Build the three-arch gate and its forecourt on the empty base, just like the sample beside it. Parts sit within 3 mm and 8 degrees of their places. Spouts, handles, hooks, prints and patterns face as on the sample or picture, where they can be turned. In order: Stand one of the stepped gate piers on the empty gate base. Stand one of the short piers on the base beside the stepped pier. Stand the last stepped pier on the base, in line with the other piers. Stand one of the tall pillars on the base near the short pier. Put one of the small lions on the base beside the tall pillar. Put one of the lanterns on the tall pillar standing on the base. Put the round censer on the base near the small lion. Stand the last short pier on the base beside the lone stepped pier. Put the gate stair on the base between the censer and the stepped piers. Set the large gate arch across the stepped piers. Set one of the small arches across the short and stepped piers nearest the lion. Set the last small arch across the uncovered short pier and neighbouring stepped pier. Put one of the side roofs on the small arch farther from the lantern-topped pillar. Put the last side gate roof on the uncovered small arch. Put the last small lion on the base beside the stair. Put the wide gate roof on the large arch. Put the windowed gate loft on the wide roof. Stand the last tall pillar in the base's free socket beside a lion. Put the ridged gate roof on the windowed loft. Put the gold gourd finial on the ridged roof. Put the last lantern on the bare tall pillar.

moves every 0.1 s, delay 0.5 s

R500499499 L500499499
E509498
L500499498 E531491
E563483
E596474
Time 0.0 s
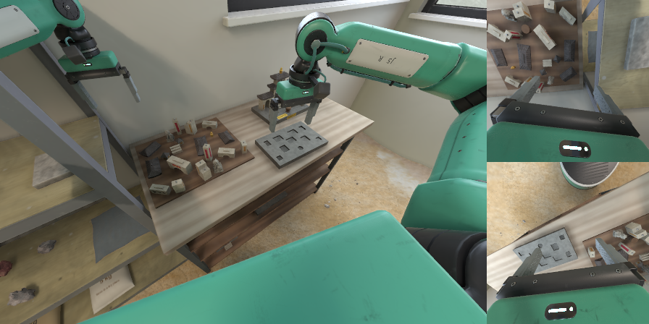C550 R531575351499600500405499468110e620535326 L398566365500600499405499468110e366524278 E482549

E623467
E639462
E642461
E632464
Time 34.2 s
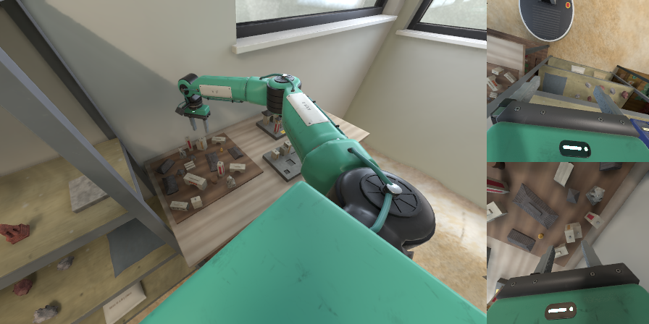C549 R440626413500600500403500525054e525560373 L401567232500600499425499433110e358532153 E459548

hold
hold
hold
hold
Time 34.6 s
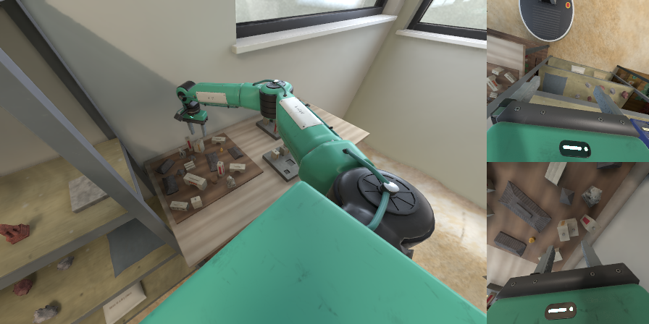C549 R438631413500600500403500524054e522563372 L401567232500600499425499433110e358532153 E459548

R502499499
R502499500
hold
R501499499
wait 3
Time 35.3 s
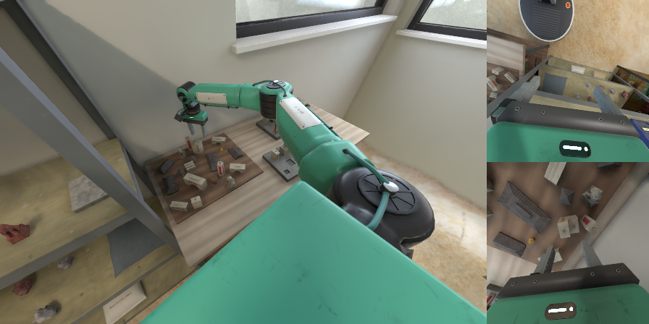C549 R439631413499600500403499524054e523563372 L401567232500600499425499433110e358532153 E459548

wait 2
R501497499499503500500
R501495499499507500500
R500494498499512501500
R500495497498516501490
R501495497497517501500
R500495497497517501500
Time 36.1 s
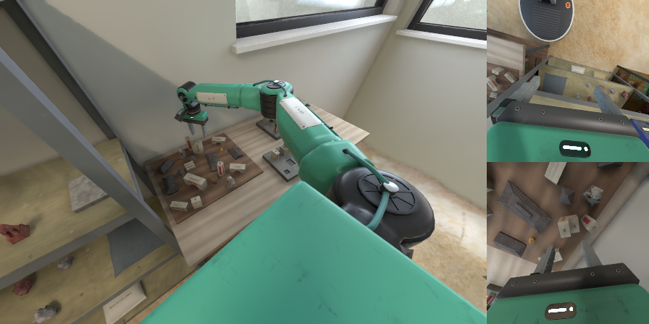C549 R439631413500600500403500525054e523563372 L401567232500600499425499433110e358532153 E459548

R500496497498517502500
R500496496498518502500
R500496496498518502500
R499496496498517502500
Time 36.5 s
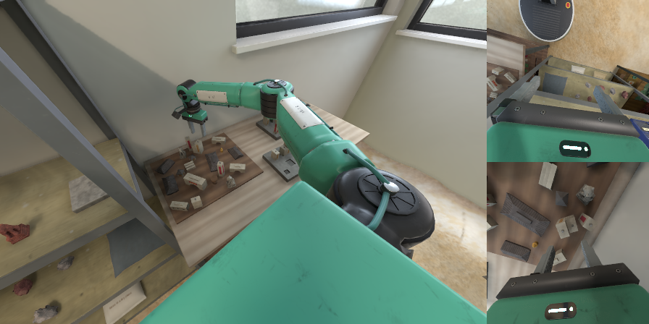C549 R438629413498600498410500544044e523562372 L401567232500600499425499433110e358532153 E459548

R499497496498517502500
R499497496498518502500
R499497496499518502500
R499498495499517503500e505498501
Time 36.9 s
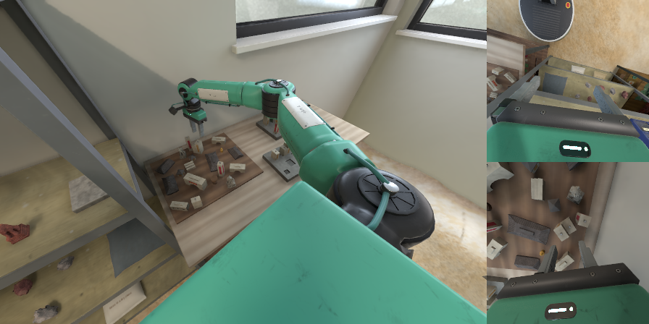C549 R438628411495600495425500566044e525562373 L401567232500600499425499433110e358532153 E459548

R500498495499517503500
R500498496499517503500
R499499496499518503500
R499500496499518503500
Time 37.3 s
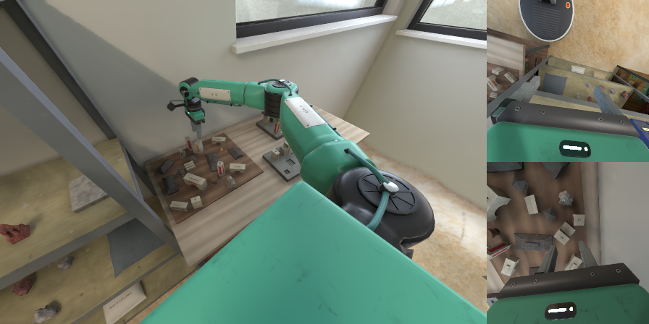C549 R437627410490599494446500584044e527562373 L401567232500600499425499433110e358532153 E459548

R499500496500517503500
R499501497500517503500
R499501497500517503500
R499502497500517502500
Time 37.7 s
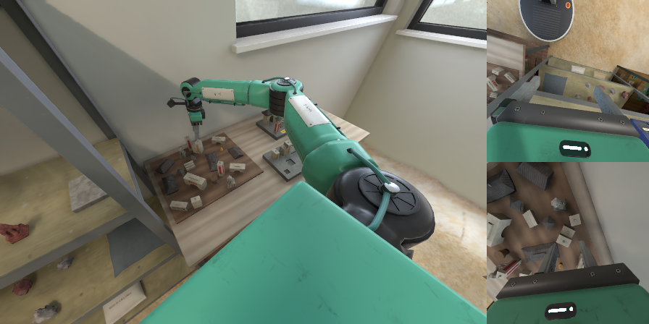C549 R436626408484599496470500595044e531561373 L401566232500600499425499433110e358532153 E459548

R500502498500516502500
R500503499500514503500
R500504500500511502500
R500506499500507501500
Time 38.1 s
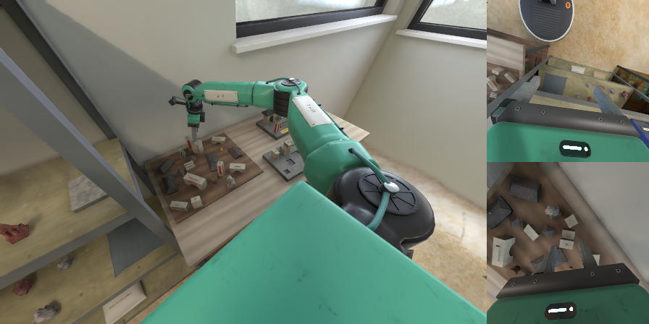C549 R436627407479598500497500600044e535562374 L401566232500600499425499433110e358532153 E459548

R500508499501504501500
R501508499
R502504499500500500500
hold
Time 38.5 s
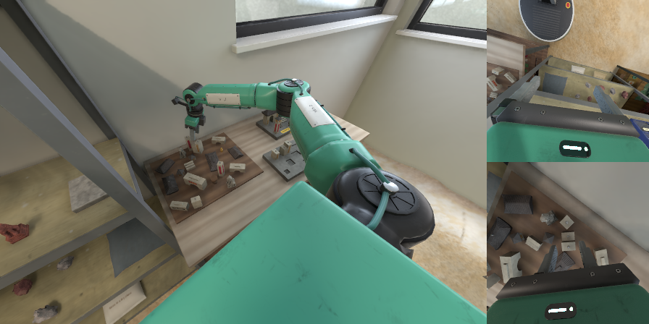C549 R435628407477597505520500598044e536563374 L401566232500600499425499433110e358532153 E459548

hold
hold
hold
hold
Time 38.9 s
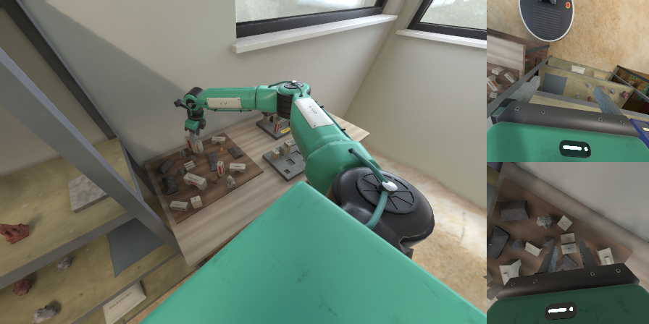C549 R435632407476597507525500597044e537564374 L401566232500600499425499433110e358532153 E459548

hold
R500505499
R500512499
R501522500
R501528500
R501524499
R501513499
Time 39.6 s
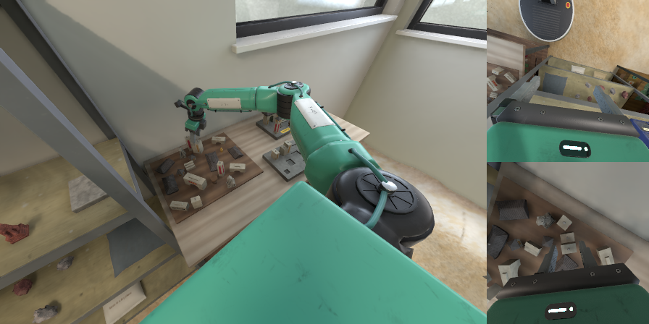C549 R435633407476597506525500597044e536564374 L401566232500600499425499433110e358532153 E459548

R501506499
R501503499
hold
hold
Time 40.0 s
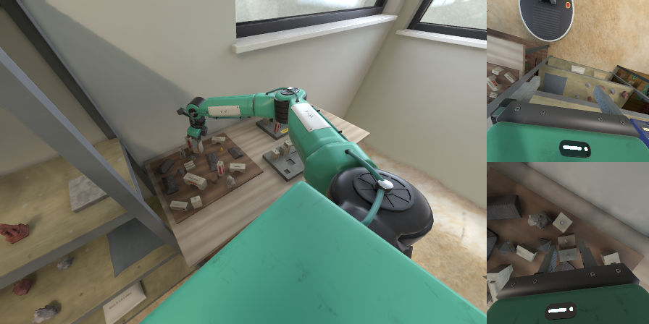C549 R435643407476597506525500597044e535569373 L401566232500600499425499433110e358532153 E459548

R501499500500500500460
R501499500500500500460
R501499499500500500466
hold
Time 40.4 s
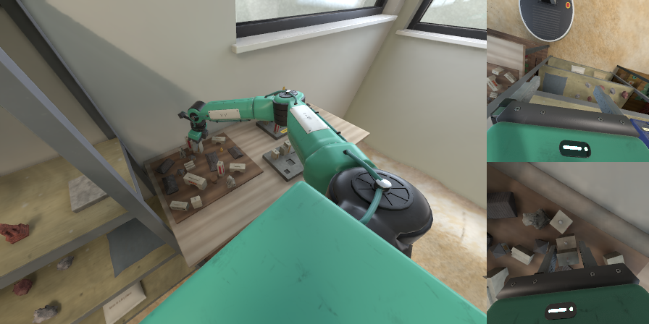C549 R435645407476597506525500597044e535570373 L401566232500600499425499433110e358532153 E459548

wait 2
R502488499
R504477499e502486502
R514467501500505500500e515481502
R526465501500511500500
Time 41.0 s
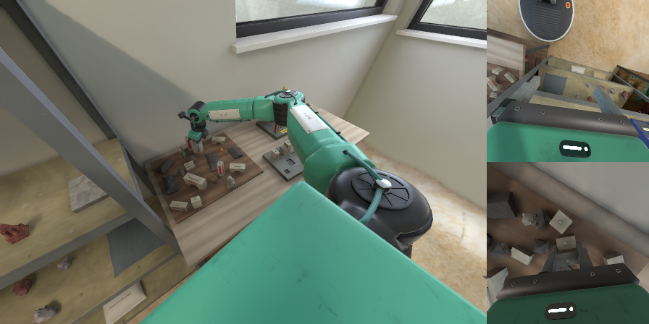C549 R435646407476597507525500597034e535570373 L401566232500600499425499433110e358532153 E459548

R533470501500515501500
R535476502500517501500
R537481503500518500500
R536483502500518500500
